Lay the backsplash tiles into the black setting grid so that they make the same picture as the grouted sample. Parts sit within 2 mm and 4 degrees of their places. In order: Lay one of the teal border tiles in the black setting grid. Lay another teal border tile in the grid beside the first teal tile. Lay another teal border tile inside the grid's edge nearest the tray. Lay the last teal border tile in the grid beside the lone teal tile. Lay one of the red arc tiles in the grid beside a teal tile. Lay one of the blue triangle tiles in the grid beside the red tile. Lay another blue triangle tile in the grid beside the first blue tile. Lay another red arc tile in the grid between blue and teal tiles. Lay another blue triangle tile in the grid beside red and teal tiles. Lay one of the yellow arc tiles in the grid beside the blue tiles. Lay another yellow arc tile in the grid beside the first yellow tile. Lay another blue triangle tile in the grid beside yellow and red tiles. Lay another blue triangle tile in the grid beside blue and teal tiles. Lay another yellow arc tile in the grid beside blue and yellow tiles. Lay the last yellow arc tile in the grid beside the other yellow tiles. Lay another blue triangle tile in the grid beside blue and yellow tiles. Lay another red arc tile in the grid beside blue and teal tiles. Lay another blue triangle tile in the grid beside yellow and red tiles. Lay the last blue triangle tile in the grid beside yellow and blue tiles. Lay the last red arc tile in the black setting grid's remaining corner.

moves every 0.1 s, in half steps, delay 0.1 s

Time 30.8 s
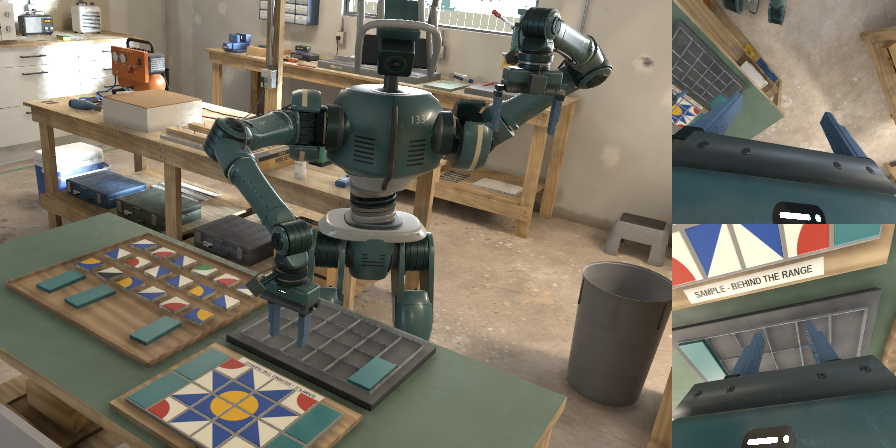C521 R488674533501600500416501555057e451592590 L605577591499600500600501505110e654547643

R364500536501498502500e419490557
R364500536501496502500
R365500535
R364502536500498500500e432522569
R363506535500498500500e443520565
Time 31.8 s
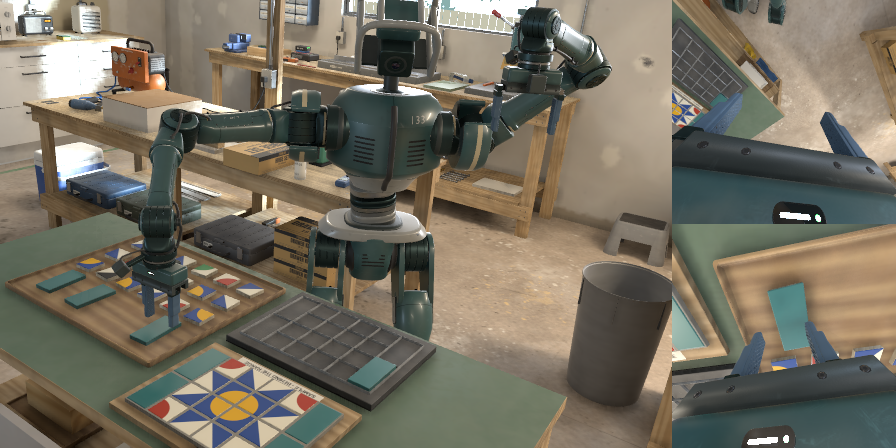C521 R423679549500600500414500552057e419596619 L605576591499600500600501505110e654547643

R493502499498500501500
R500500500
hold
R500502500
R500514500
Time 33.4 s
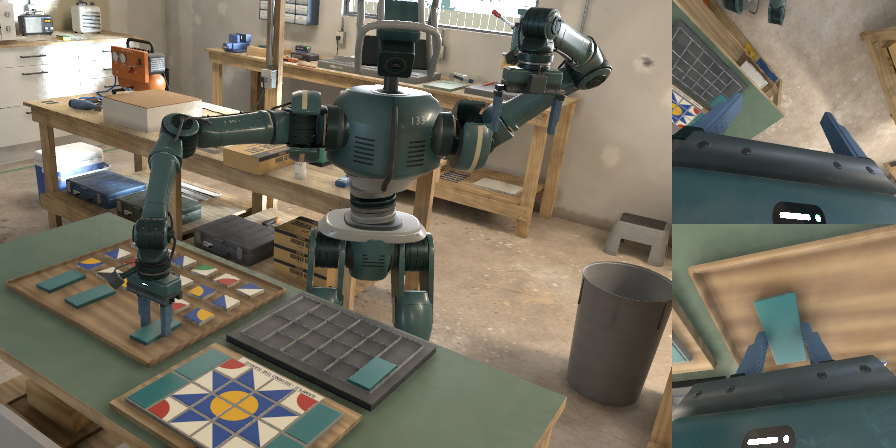C521 R421685550500600500414500552048e419598618 L605576591499600500600501505110e654547643

hold
R504486500
R515468499
R545450495
R578444494
R612456490500502500500
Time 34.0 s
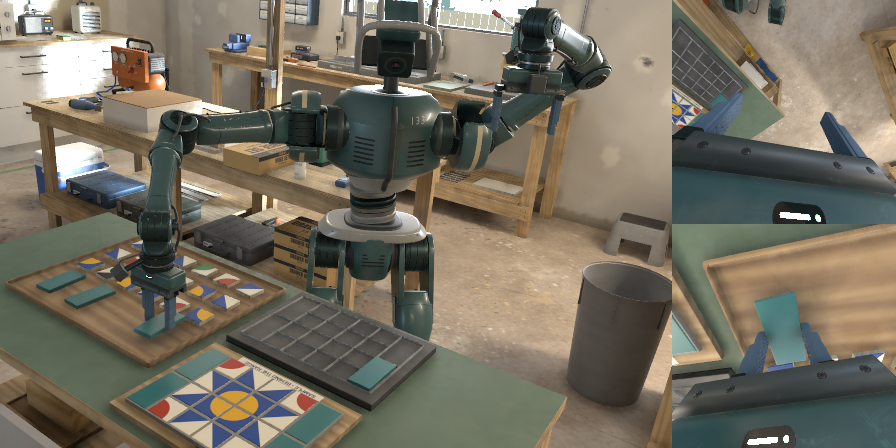C521 R425679550500600500414500552047e419596619 L605576591500600500600500505110e654547643

R631472489e525480465
R639490490e534484453
R636496489501502497500e542488447
R639500490e549492443
R640500489500502500500e562490437
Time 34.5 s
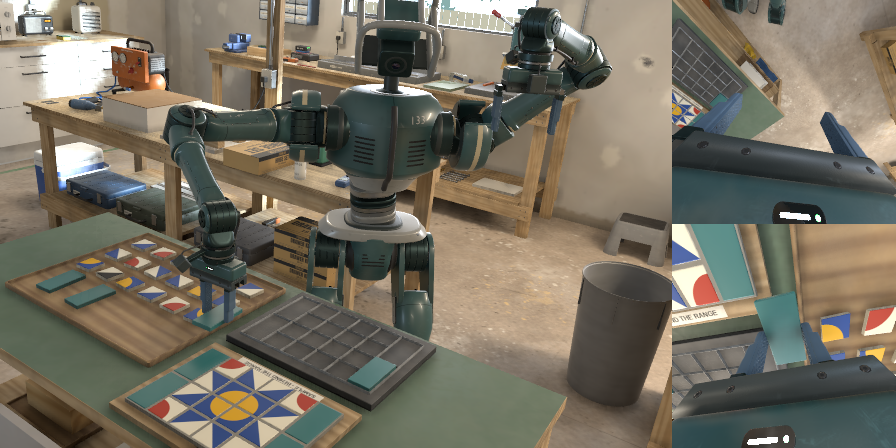C521 R457673547500600500415500553047e425591610 L605576591500600500600500505110e654547643

R640500489500502500500
R639500490500502500500
R639498490499504498500
R638498488
R636500489
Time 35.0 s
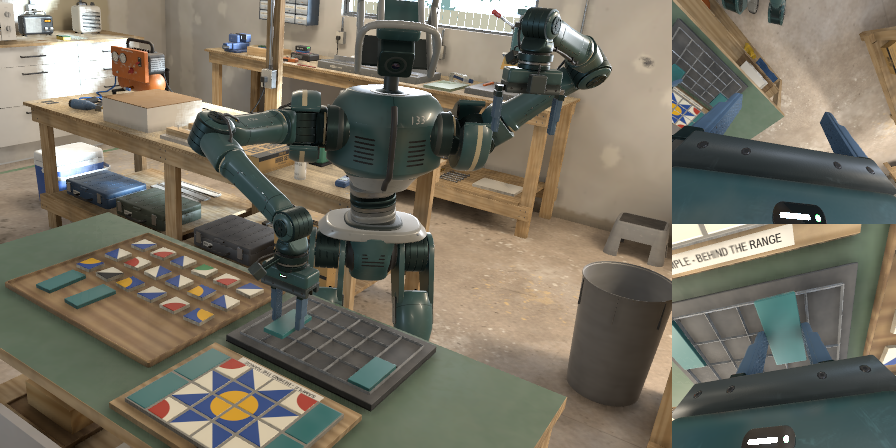C521 R494673545500600500416500555047e444590594 L605576591500600500600500505110e654547643

R639500490500502500500e609506453
R637502490e613506462
R636504489
R631512489499502498500
R614520491
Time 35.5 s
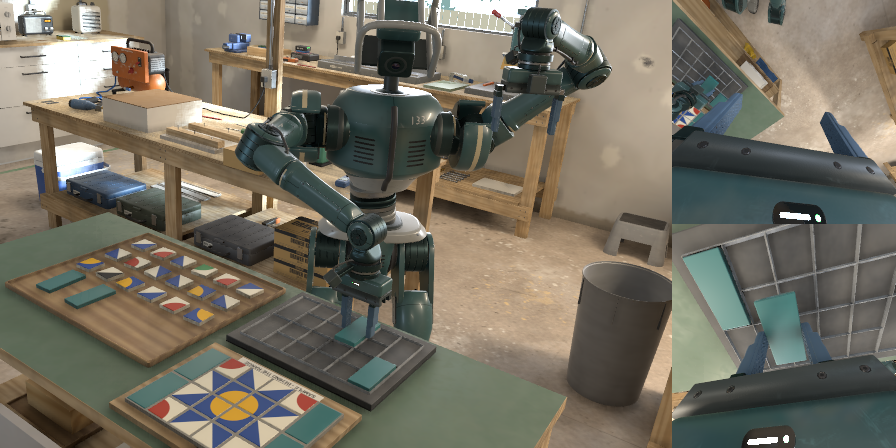C521 R529674542500600500417500556047e472593583 L605577591500600500600500505110e654547643

R582520494
R547516496
R519508497
hold
hold
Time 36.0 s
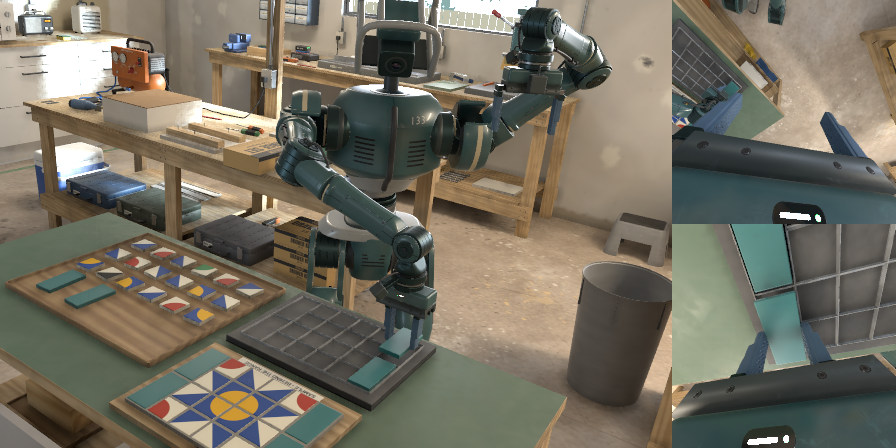C521 R548678541500600500418500557047e490599582 L605576591500600500600500505110e654547643

hold
hold
R499510498
R499518498501502502500
R500522500
R500516500498500501500
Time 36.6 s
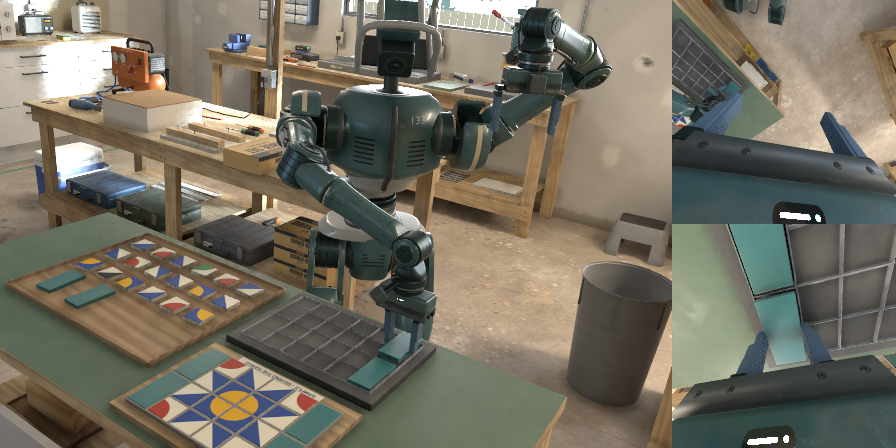C521 R548680540500600500418500558047e491600582 L605576591499600500600501505110e654547643

R500510500
hold
hold
hold
R500500500500500500510
hold
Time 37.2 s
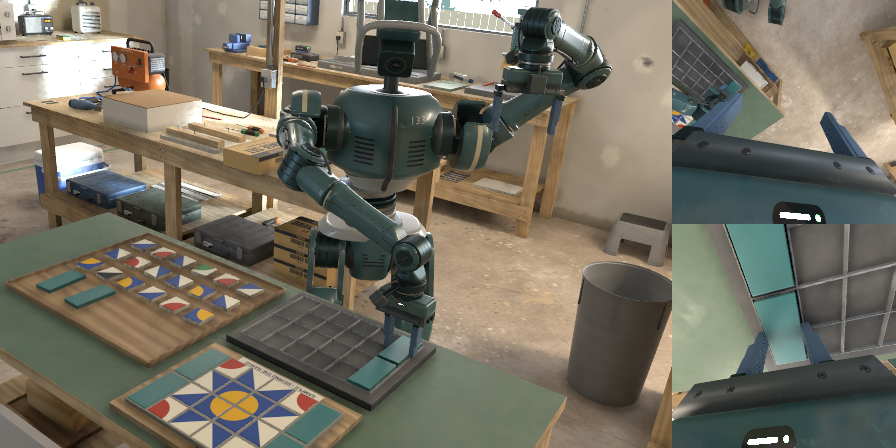C521 R548682540500600499418500557047e491601582 L605576591499600500600501505110e654547643

hold
hold
R496494502
R492486502
R470474507
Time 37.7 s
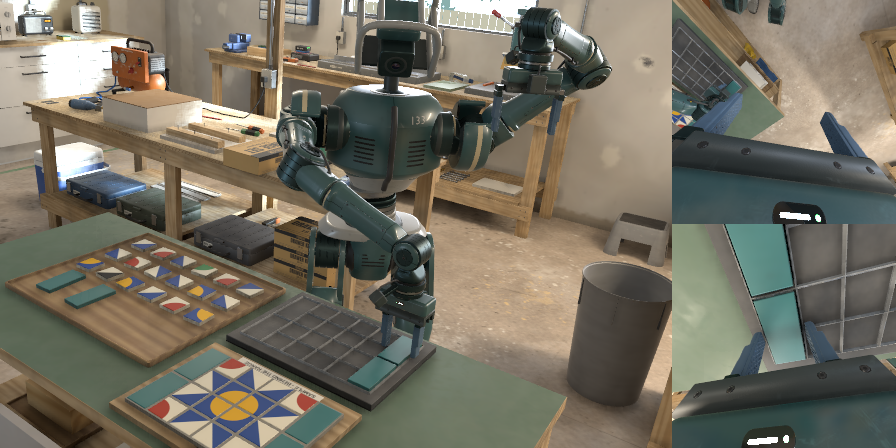C521 R548681541500600499418500557057e491601582 L605576591499600500600501505110e654547643

R438466514
R405468522
R386480527
R376490530
R372496532502502499500
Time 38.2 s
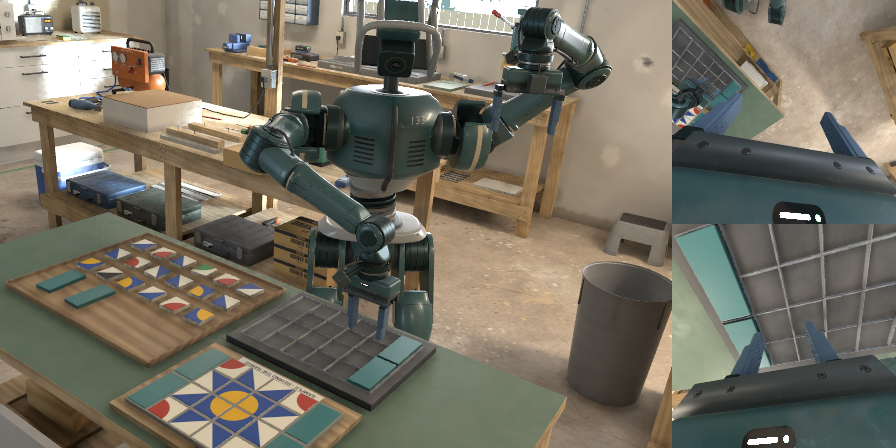C521 R527675545500600499418500557057e471593583 L605576591499600500600501505110e654547643

R372500532e391482542
R372500532e399482549
R372500532
R372500532
R372502532
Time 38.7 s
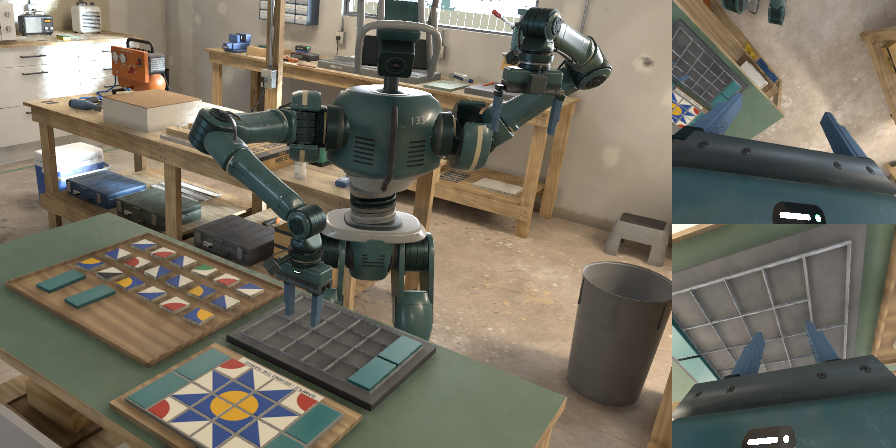C521 R494674553501600499419501558057e442589595 L605577591499600500600501505110e654547643

R372500532
R372500532
R374500531e430522588
R372500532501502502500e441520587
R372500530
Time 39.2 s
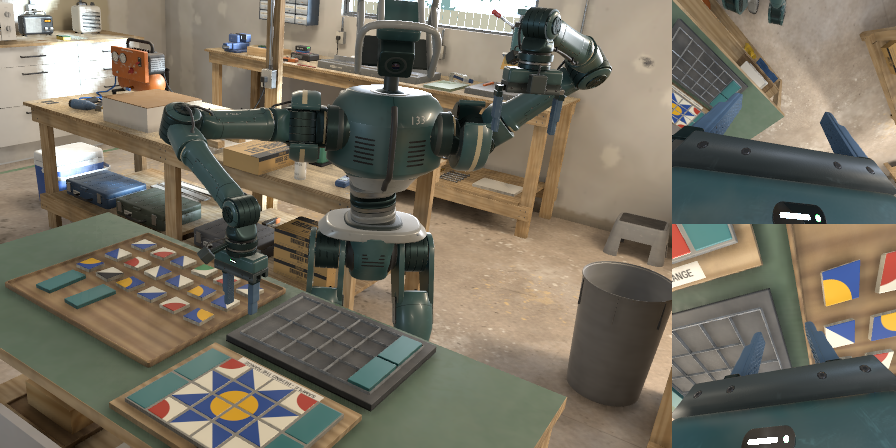C521 R460674561501600500419501558057e421591616 L605576591499600500600501505110e654547643

R373500529
R372500530
R374500531
R371500533
R374500531
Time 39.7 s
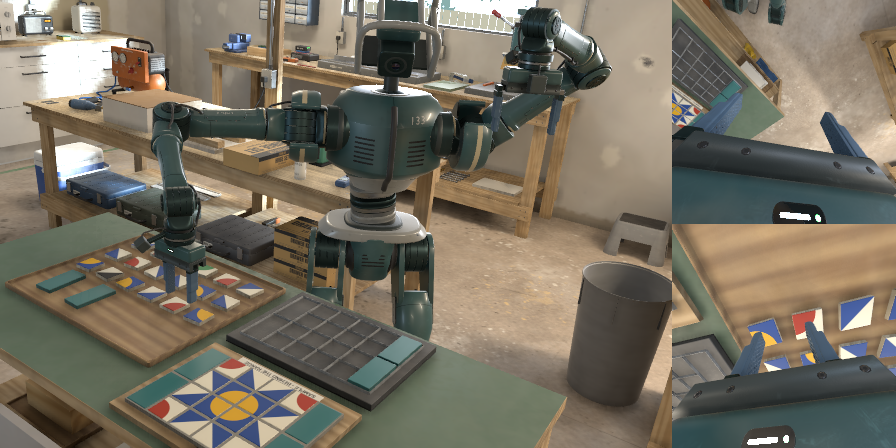C521 R427674569501600500419501559057e410596638 L605576591499600500600501505110e654547643

R374500531
R372502532
R371504533500502500500
R378510529
R384518528
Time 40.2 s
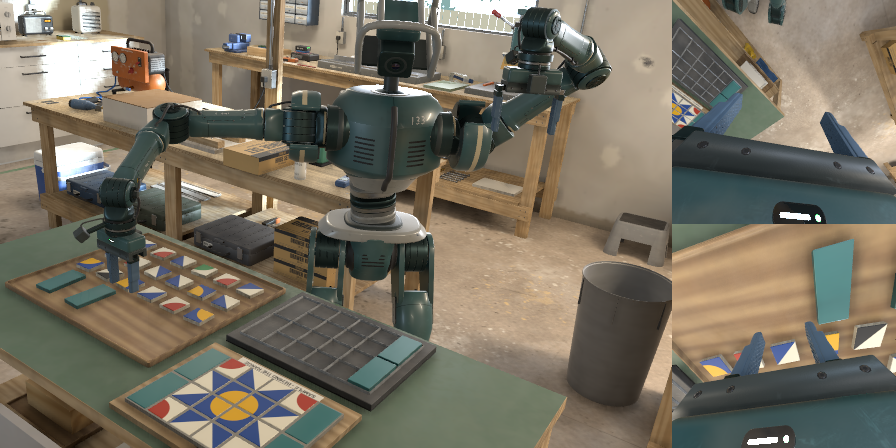C521 R394675577501600500420501559057e408599648 L605576591499600500600501505110e654547643

R405522522
R438520514
R470514507
R490506503
hold
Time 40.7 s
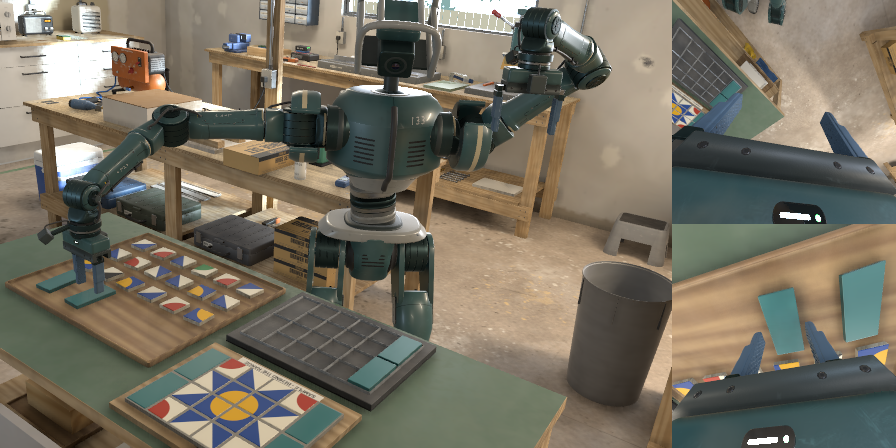C521 R376680582501600500420501559057e409599645 L605576591499600500600501505110e654547643

hold
hold
R499516498
R499530498501500502500
R501530497
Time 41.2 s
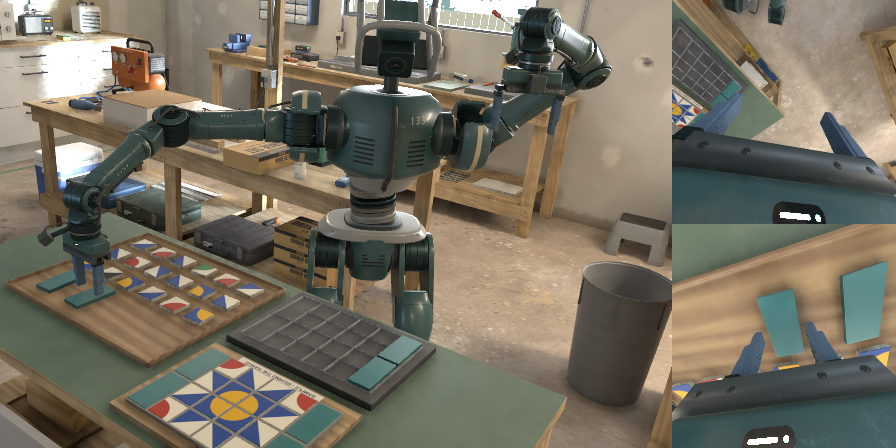C521 R376682581501600500420501559057e409600644 L605576591499600500600501505110e654547643

R501520497
R500508500
hold
hold
R500500500500500500473
hold
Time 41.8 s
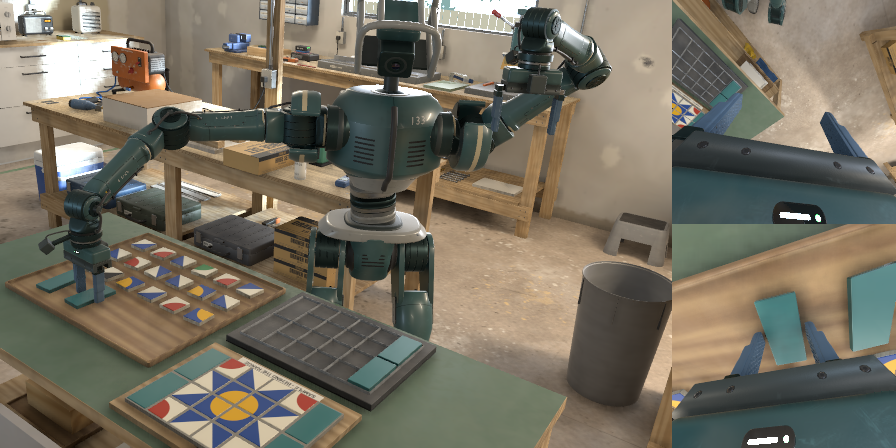C521 R376685581500600500420500559057e409600642 L605576591499600500600501505110e654547643

hold
hold
hold
hold
R504484498
R512468496
